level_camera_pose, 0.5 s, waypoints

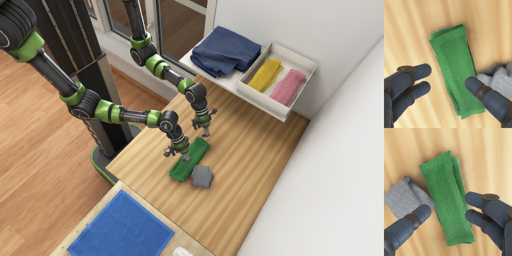R -4 1061 485, -1 100 -1, -72 0 70, 39, tips 0 -29 146, 12 28 147, -12 28 147. L 98 1059 625, 0 100 0, 54 0 -84, 40, tips 0 29 146, 12 -28 147, -12 -28 147. Base. Camera 1241, 4 85 52, 100 -5 0
R499765371499600499428500570039t500500500i500500500m500500500 L525765406500600500554500416040t500500500i500500500m500500500 B500500500

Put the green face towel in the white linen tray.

R497794371499600499428500570039 L522793406500600500554500416039m500501499
